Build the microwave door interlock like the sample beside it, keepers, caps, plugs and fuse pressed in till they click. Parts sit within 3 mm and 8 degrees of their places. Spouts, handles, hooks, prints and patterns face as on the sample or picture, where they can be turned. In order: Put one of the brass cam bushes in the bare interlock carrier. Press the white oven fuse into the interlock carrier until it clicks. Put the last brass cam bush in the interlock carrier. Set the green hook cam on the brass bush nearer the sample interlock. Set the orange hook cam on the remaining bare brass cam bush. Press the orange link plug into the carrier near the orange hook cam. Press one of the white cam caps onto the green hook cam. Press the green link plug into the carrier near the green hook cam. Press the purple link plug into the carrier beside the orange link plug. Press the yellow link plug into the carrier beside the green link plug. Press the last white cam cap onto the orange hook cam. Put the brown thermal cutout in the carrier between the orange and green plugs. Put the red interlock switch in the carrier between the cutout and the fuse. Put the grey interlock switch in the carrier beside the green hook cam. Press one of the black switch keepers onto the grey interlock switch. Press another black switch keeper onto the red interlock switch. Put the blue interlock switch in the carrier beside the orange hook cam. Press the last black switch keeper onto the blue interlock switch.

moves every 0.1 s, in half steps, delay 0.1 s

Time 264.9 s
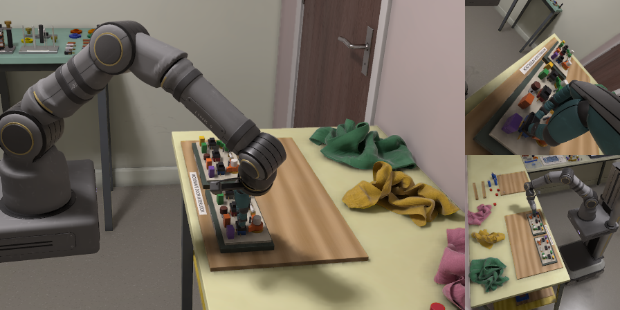C525 R513656504500600500489500599003t512528604i514550605m505538553e457573507

Rt501498500i500502500
Ri500502500
Rt501498500i500503500
Rt500497500
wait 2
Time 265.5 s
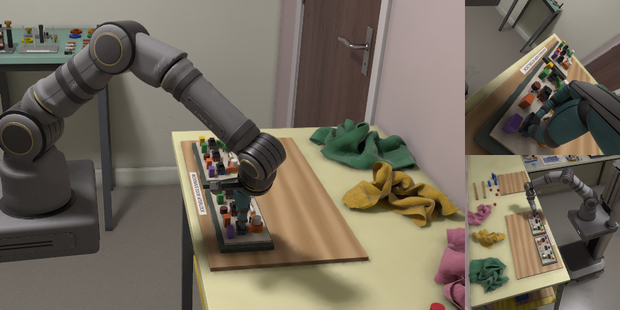C525 R513656504500600500489500599006t512526604i514552604m505538553e457573507

R500494500t501501500m500499510
R500482500t501509498i500495499m500499508
R502470500t502517495i502487496m500500503
R502464500t502518494i503483494m500500497
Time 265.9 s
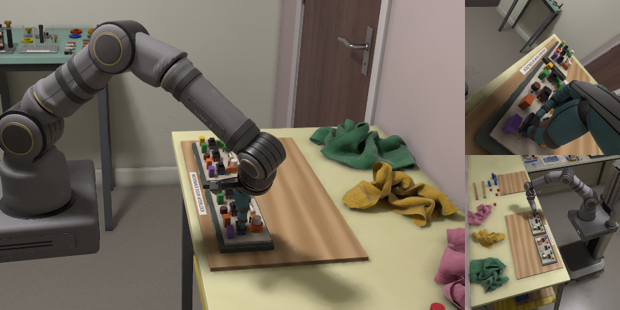C525 R513655504500600500489500599001t513529603i514550604m505536560e456572507

R500472500t500491502i499507502m500500502
R500484500m500500504
Rt499489503i498510503
hold
